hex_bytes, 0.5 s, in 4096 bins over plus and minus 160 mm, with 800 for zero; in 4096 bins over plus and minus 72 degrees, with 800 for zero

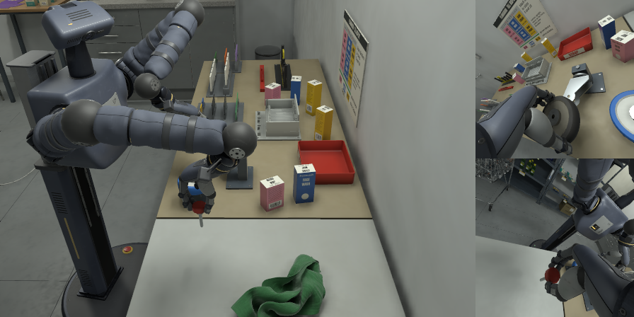R -111 616 744, 0 100 0, -87 0 49, 25, tips 15 25 124, 25 65 126, 6 66 125, -10 43 56, -22 42 51. L -172 660 1137, 1 100 1, -86 1 -51, 96, tips 15 10 124, 21 -103 125, 4 -101 125, -12 -98 122, -27 -97 106. Base. Camera 801, -2 55 84, 100 3 0

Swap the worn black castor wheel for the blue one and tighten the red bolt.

800800800800800800E39800800800800800800800800800800800800800800800A623067A483E7ECA9E2738027C280A80080080080080880C800800800800800800800800800
